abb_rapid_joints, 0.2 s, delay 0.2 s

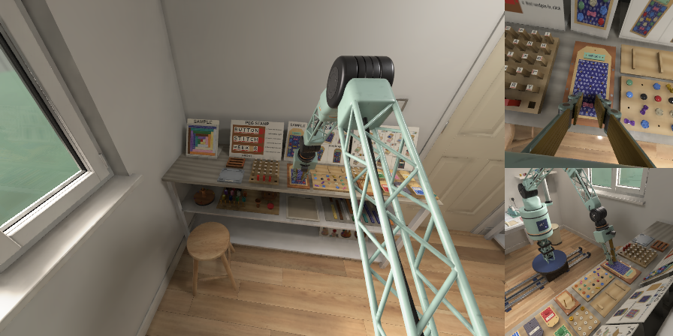R joints -4 58 84 -6 15 9, 1058 60 49, 39 0 -92, 0 -100 0, 32. Torso joints 176. Base. Camera 67 222 821, 80 11 -59, 14 -99 0
MoveAbsJ [-3.8,58.3,84.3,-5.5,14.5,8.7], vmax, fine, tool0;
g_MoveTo 32.4;
Set_torso [176.0];
Set_base [0.0,0.0,0.0];

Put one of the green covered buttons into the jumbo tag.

MoveAbsJ [-3.6,57.6,83.9,-5.6,15.6,9.0], vmax, fine, tool0;
g_MoveTo 23.4;
Set_base [0.0,-0.1,0.0];
